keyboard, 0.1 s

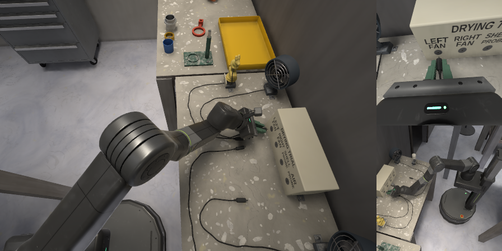R 294 658 316, 82 57 5, 6 0 -100, 14. Base. Camera 714, -1 89 45, 100 1 0

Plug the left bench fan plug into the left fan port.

> d1 x14
